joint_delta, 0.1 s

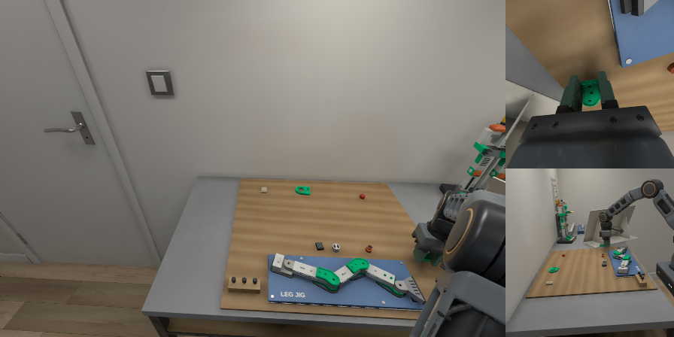R joints 37 30 93 0 57 -26, 452 -293 48, 0 0 -100, 19 98 -1, 28. Torso joints 356. Base. Camera 28 173 622, 82 6 -57, 7 -100 0

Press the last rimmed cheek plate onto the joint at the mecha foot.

R493452504500545591472
